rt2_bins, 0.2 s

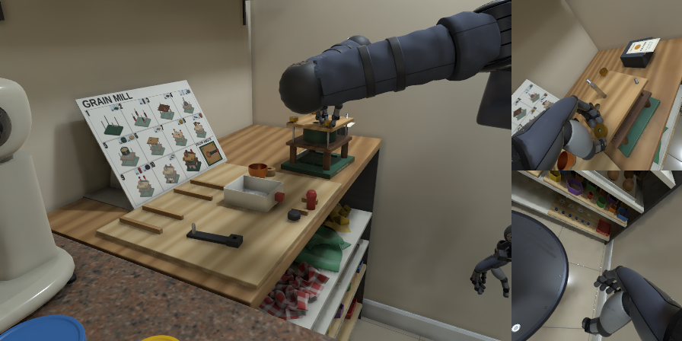R 96 -290 488, -37 0 -93, 93 0 -37, 60, tips 15 9 125, 21 84 126, 4 85 125, -12 85 122, -28 87 109. L 498 120 1070, 0 -1 -100, -99 16 0, 24, tips 13 -26 125, 24 -65 125, 6 -65 125, -10 -41 62, -22 -39 57. Camera -155 956 1308, 71 -61 -35, -65 -76 -1

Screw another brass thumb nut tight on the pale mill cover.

0 128 128 128 128 128 128 95 128 128 128 128 128 128 128 128 128 128 128 128 128 128 128 128 128 128 128 127 130 197 128 129 127 128 127 128 128 127 128 128 128 128 128 128 128
